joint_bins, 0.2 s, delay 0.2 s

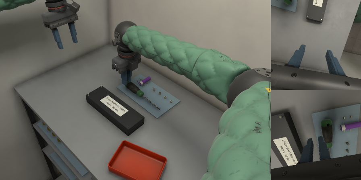R joints 74 25 -88 69 78 -80 -9, 944 -116 82, 0 0 -100, 81 -59 0, 14. L joints 76 26 -76 70 87 -91 -83, 946 108 228, -11 -17 -98, -81 59 -1, 52. Torso joints 843. Base. Camera 208 -237 698, 74 8 -67, 14 -99 4

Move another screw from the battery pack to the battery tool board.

128 120 128 127 127 127 134 34 128 128 128 128 128 128 128 121 128 128 128 128
